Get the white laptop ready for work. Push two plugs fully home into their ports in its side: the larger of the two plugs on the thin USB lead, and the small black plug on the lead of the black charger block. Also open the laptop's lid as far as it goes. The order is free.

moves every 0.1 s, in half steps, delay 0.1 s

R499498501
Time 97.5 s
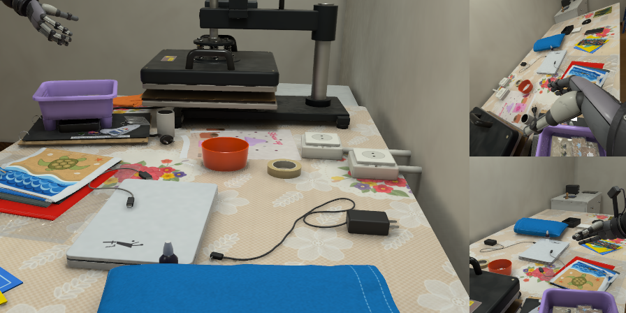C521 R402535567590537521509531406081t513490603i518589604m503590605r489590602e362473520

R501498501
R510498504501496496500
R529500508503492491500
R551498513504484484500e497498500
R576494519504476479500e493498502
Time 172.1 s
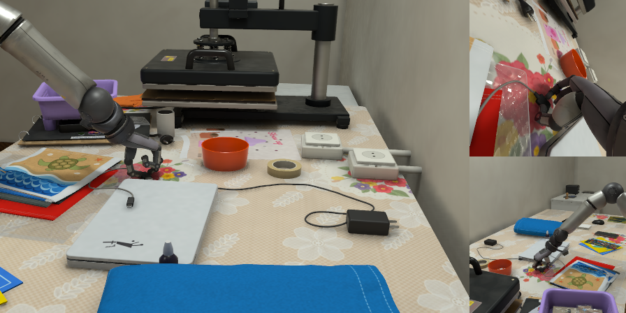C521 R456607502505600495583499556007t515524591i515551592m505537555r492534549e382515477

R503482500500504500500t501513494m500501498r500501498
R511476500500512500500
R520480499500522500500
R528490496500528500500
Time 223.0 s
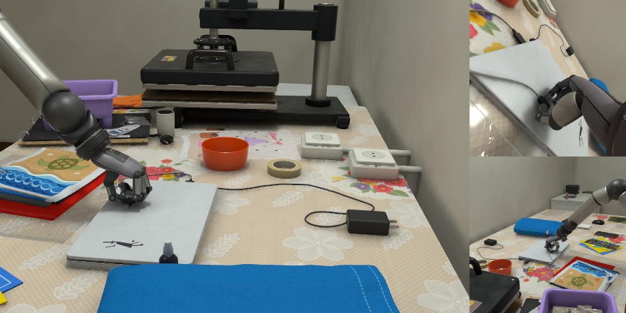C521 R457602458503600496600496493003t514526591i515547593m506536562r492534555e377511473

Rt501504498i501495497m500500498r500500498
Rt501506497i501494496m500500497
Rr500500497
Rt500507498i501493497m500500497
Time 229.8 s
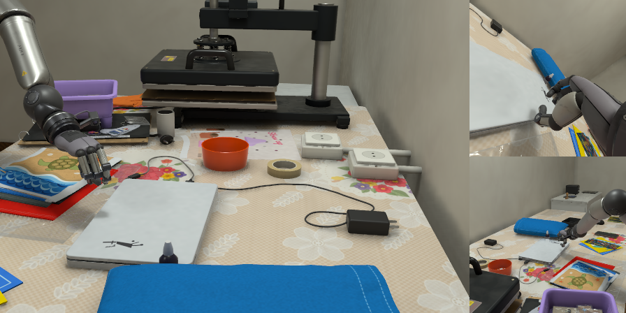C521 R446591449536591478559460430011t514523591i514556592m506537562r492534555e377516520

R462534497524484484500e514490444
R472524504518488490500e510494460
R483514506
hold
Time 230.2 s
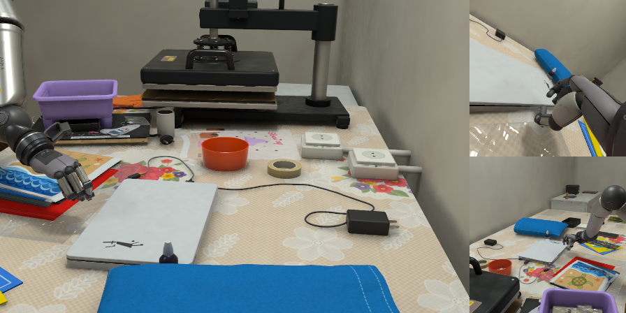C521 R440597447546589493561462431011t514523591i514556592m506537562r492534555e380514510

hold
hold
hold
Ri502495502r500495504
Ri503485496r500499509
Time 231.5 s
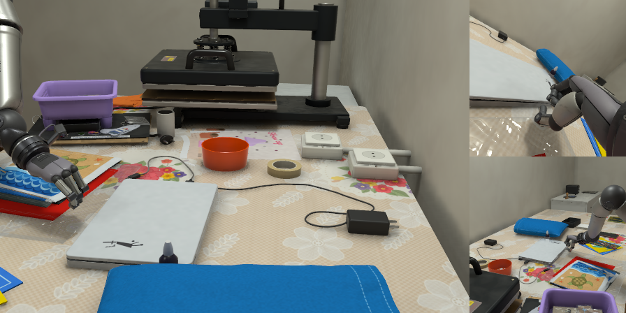C521 R439598448547588495562463431000t514523591i517528564m506537562r490553588e381514509

Ri500503495r499521504
Rr498522501
Rr498522499
Rr499518499
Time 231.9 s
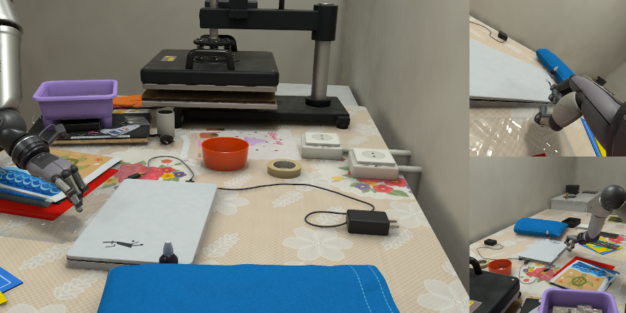C521 R439598448547588495562463431000t514523591i517532557m506537562r488580593e381514509

R500498500r499513499
R506506500r499510499
R511516500r499509499
R517524500r500508499
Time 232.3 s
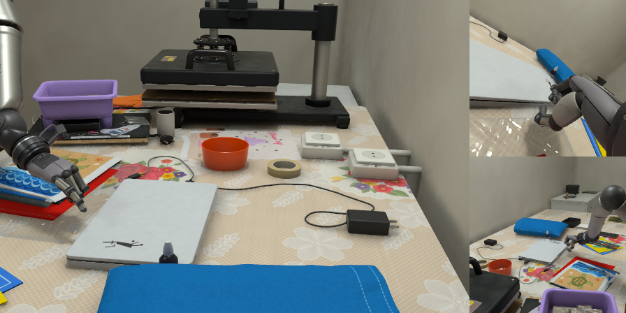C521 R439599448547588495562463431000t514523591i517532557m506537562r487599592e381515509

R518528498r500508499
R520528499r500508498
R518526498r499508497
R513518498r499508496
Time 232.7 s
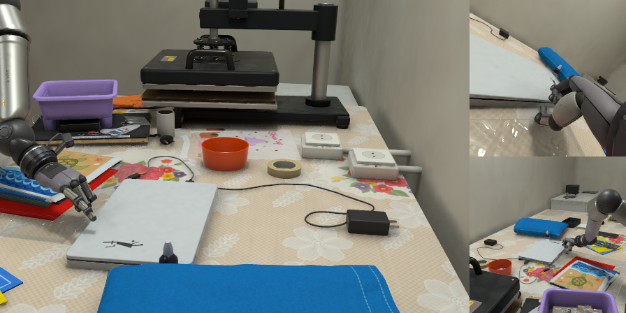C521 R442603448547588495562463431000t514523591i517532557m506537562r487609590e384518509

Rr499507496
Rr499507496
Rr499506495
Rr500504496
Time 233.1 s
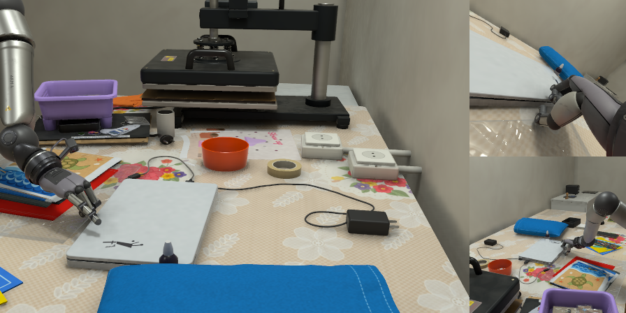C521 R444605447547588495562463431000t514523591i517532557m506537562r485619585e386520508

hold
hold
R504500501501502499500
R510500501
R513500501
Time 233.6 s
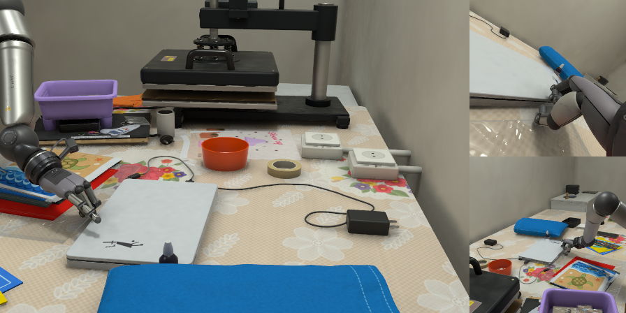C521 R444605447547588495562463431000t514523591i517532557m506537562r485622582e386520508

hold
R506498500
R503496500
R503494500
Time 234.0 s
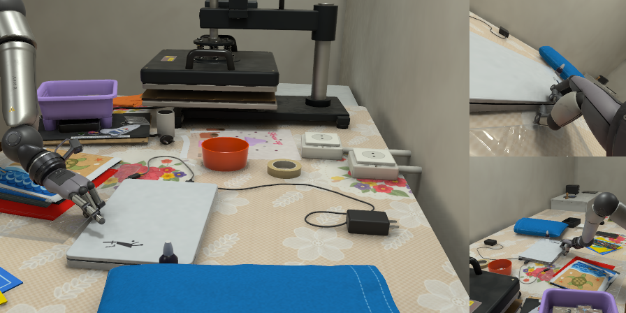C521 R446605447547588495561464430000t514523591i517532557m506537562r485622582e387521508

hold
R503492500
hold
R501492501
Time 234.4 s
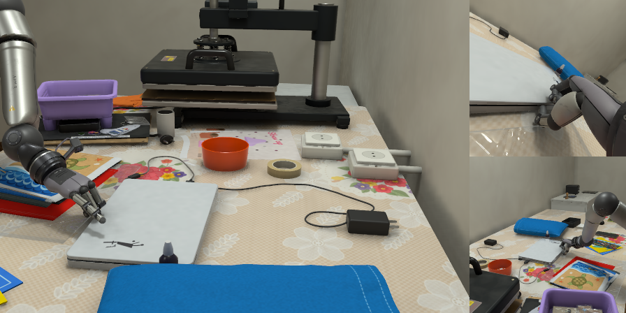C521 R446604447547588495561464430000t513522591i517532557m506537562r485622582e386521508

hold
R500494503
R499494501
R499492501
hold
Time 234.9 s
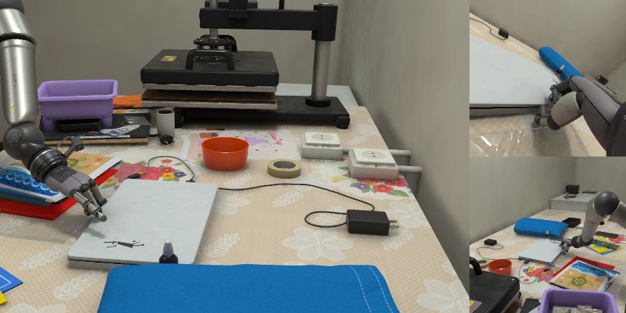C521 R446604447547588495561464430000t514523591i517532557m506537562r485622582e386520508

R499492501
R499490501
hold
R499490501500500500500
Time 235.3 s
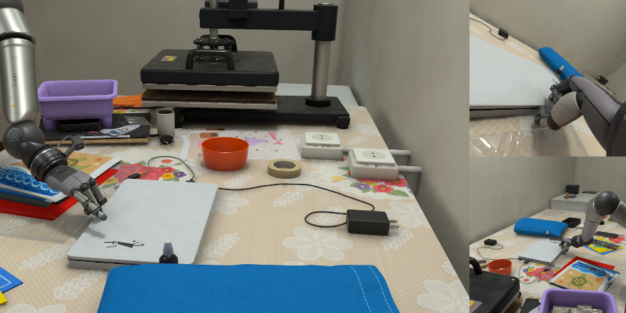C521 R446603447547588495561464430000t513522592i517532557m506537562r485622582e386520508

hold
hold
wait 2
R499494501500500494500
R496494502500500489500
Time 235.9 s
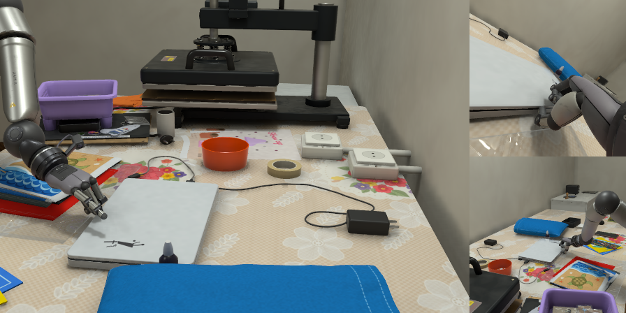C521 R447603447547588495561463430001t513521592i517532557m506537562r485622582e385519508

R496494502500500486500
R496494502500500483500
R496494502500500483500
R496494502498500482500
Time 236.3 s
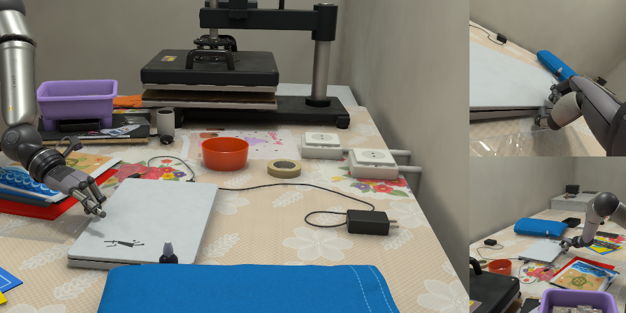C521 R447602447553585495559459430001t512521592i517532557m506537562r485622582e386521509

R496492502498500482500
R496494502498500482500
R496494502498500482500e510520507
R496494502498500484500
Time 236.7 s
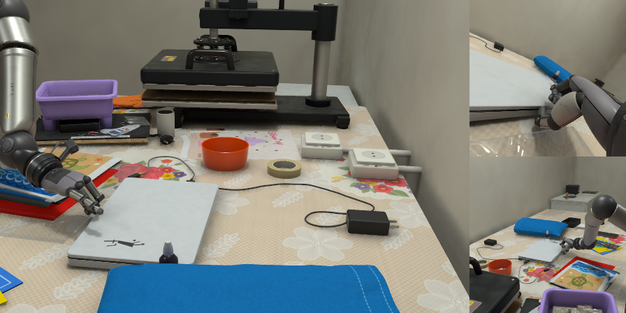C521 R447602447561579494555453431001t512521592i517532557m506537562r485622582e388524509

R497494500500500489500
hold
hold
hold
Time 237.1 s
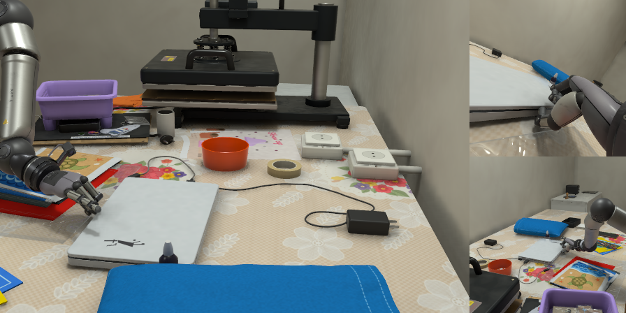C521 R447601447566575494551449431001t512521592i517532557m506537562r485622582e389526510

hold
R496496502498500493500
R496496502498500487500
R496496502498500484500
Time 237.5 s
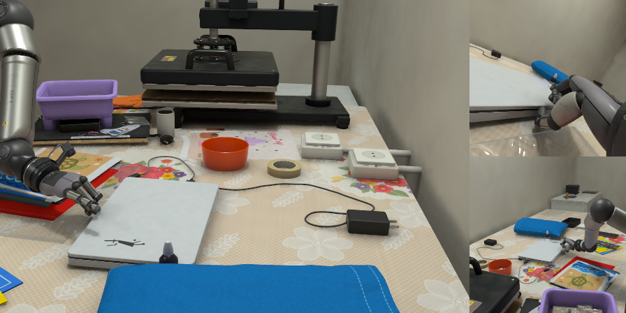C521 R447601447568573493550448431001t512521592i517532557m506537562r485622582e389526510

R496494502498500484500
R496494502500500483500
R496494502498502482500
R496494502498500482500
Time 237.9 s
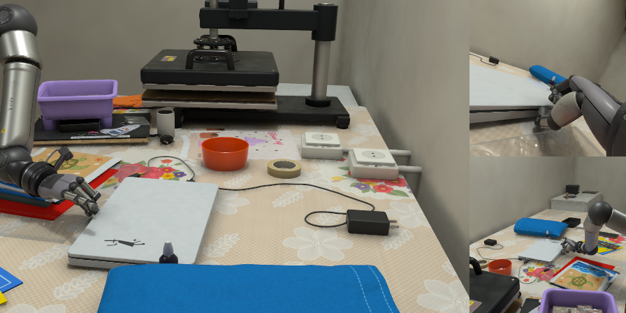C521 R447601447574567493545443432001t512521592i517532557m506537562r485622582e391529510

R496494502498500482500
R496494502498500482500
R497494500500500483500
hold
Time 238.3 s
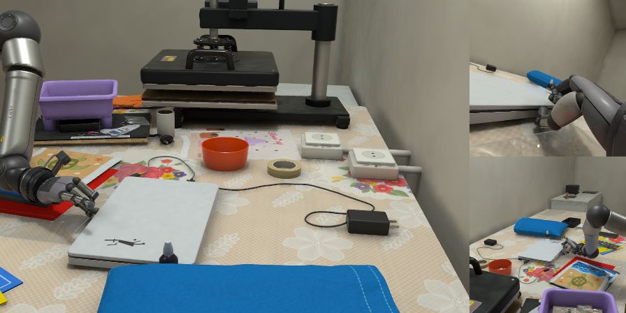C521 R446601447580559492539438432001t512521592i517532557m506537562r485622582e393532509

R497496500
R497496500500500497500
hold
hold
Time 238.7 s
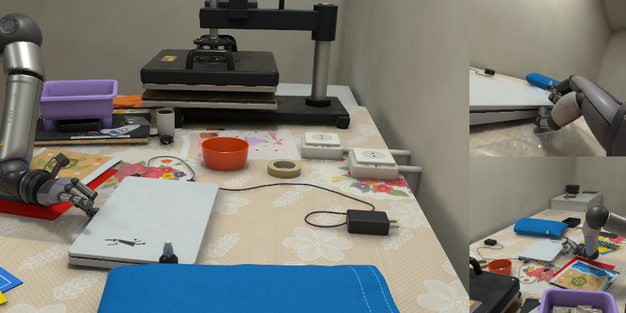C521 R446600447582556492537436432001t512521592i517532557m506537562r485622582e393533508

hold
R499496501504498501500
R500498500510496501500
R500498500513496501500
R500498500514494502500
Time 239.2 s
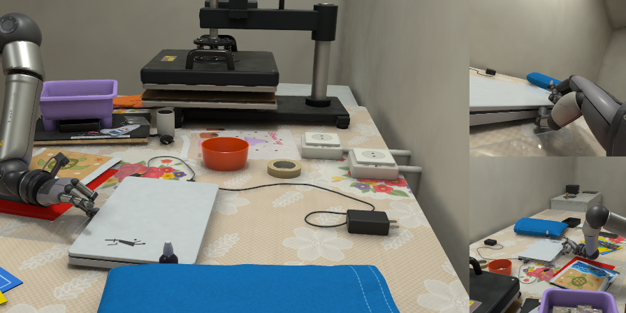C521 R447601447582557495538439431001t512521592i517532557m506537562r485622582e393533507

R500498500514494502500
R499496499516494504500
R499496499517494502500
R499496499517494502500
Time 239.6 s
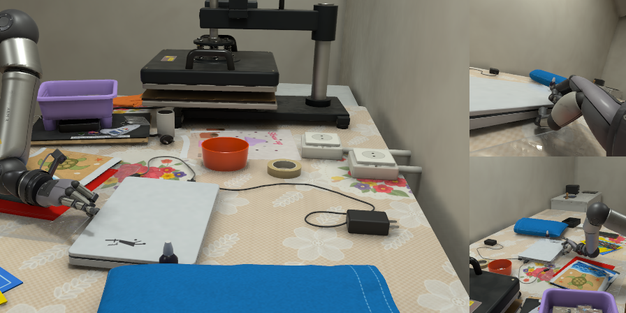C521 R447601447581558501541444428001t512521592i517532557m506537562r485622582e393531505

R499498499516494501500
R500498500514494502500
hold
hold
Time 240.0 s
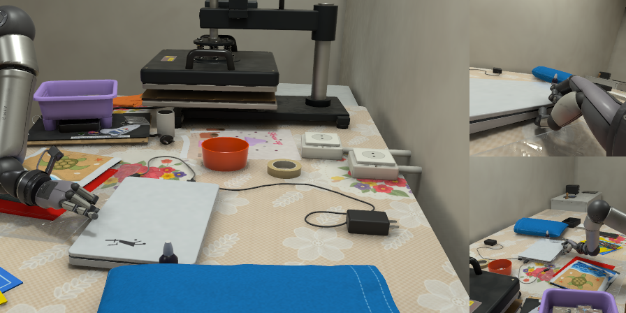C521 R447601447581559509544451425001t512521592i517532557m506537562r485622582e393529501

hold
R497496500
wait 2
R497496500506498500500
R499496499510496501500
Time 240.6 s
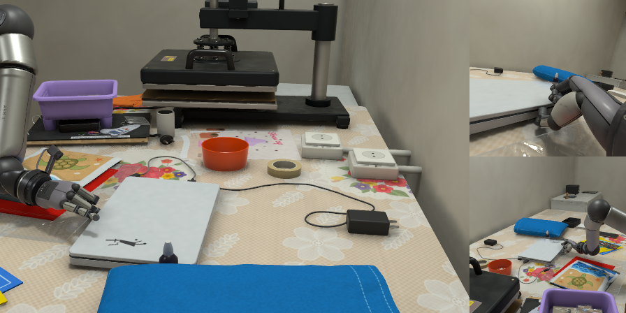C521 R447601447580559510545452424001t512521592i517532557m506537562r485622582e393529501

R499496499514494502500
R499498499516494504500e498492484
R500498500516494504500
R500498500516494504500
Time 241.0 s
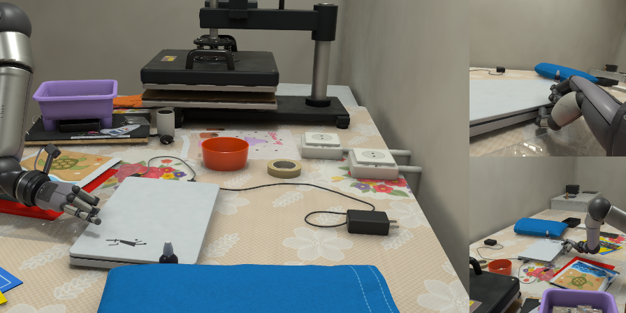C521 R447602447579559517547458423001t512521592i517532557m506537562r485622582e392527498

R500496500516494501500
R499496499516494501500
hold
R497496500507496501500
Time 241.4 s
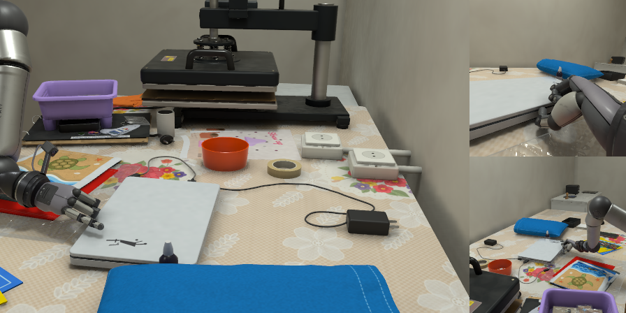C521 R448602447578558524550465421001t511521592i517532557m506537562r485622582e392526495

hold
hold
R499496501500500500500
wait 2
R499494501492496500500
